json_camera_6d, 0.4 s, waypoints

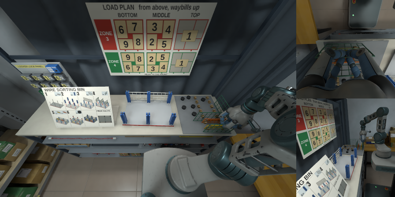R 480 159 608, -5 65 76, -70 -57 44, 9, tips 0 -13 158, 13 0 158, 0 16 158, -15 0 158. Base. Camera 1552, 0 -65 -76
{"arm": {"position": [0.480, 0.159, 0.608], "rotation": [-0.717, 0.507, -0.479, -0.696, -0.566, 0.442], "gripper": 0.009, "thumb": [0.000, -0.013, 0.158], "index": [0.013, 0.000, 0.158], "middle": [0.000, 0.016, 0.158], "ring": [-0.015, 0.000, 0.158]}, "base": [0.000, 0.000, 0.000]}

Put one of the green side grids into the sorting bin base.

{"arm": {"position": [0.479, 0.143, 0.588], "rotation": [-0.720, 0.508, -0.473, -0.692, -0.571, 0.441], "gripper": 0.000, "thumb": [0.000, 0.000, 0.149], "index": [-0.007, 0.000, 0.145], "middle": [0.000, -0.005, 0.145], "ring": [0.005, 0.000, 0.145]}, "base": [0.000, 0.000, 0.000]}
